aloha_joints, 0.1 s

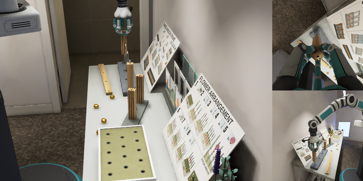R joints -23 69 56 -2 56 134, 699 266 222, -1 -4 -100, -33 -94 4, 28, tips 0 -19 147, 22 -6 150, 13 20 149, -13 20 149, -22 -6 150. Torso joints 882. Base. Camera -77 -1439 784, 40 80 -45, 89 -46 -2
[-0.405, 1.208, 0.981, -0.042, 0.977, 2.340, 0.18, 0.000, -0.019, 0.147, 0.022, -0.006, 0.150, 0.013, 0.020, 0.149, -0.013, 0.020, 0.149, -0.022, -0.006, 0.150, 0.882, 0.000, 0.000, 0.000]

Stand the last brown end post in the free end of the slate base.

[-0.406, 1.280, 0.938, -0.043, 0.946, 2.343, 0.08, 0.000, -0.006, 0.140, 0.017, -0.006, 0.148, 0.010, 0.011, 0.146, -0.011, 0.011, 0.145, -0.016, -0.006, 0.148, 0.882, 0.000, 0.000, 0.000]
